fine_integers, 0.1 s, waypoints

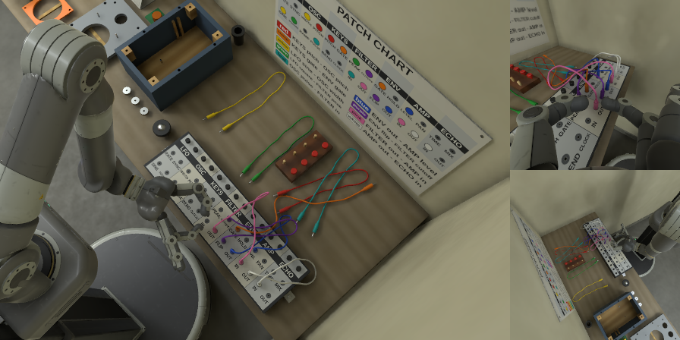R 380 -168 116, 30 -88 -37, -95 -32 -1, 19, tips 0 -22 158, 30 125 157, 0 20 160, -30 125 157. Base. Camera 311 -425 1184, 23 22 -95, 66 -75 -2
38047,-16841,11631,17647,-12754,12025,1940,0,-2242,15821,3034,12478,15697,0,2029,16038,-3034,12487,15688,0,0,0

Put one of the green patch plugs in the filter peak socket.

42882,-14101,16775,19588,-12075,10342,1933,0,-2289,15870,3034,12471,15708,0,2050,16085,-3034,12508,15644,-2,0,-4
